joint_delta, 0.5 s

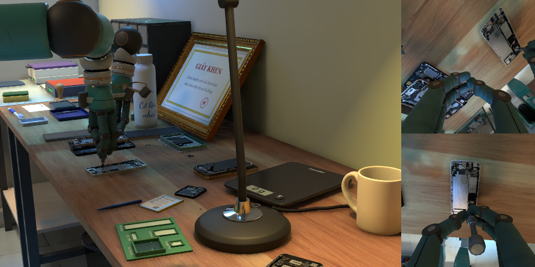R joints 110 51 -82 101 90 -81 154, 500 -83 58, 0 0 -100, 16 -99 0, 3, tips 0 -9 145, 12 9 146, -12 13 145. L joints 107 35 -73 60 -77 93 -90, 562 49 56, -29 -12 -95, -70 -65 29, 0, tips 0 6 145, 12 -4 146, -12 -3 146. Torso joints 382. Base. Camera 172 -1256 391, 43 87 -25, 90 -45 -2

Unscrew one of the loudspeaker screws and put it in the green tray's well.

R499500499500499501500497t500520490i500490496m500478490 L500500500499500500499500t500498499i500502499m500502500 B500500500
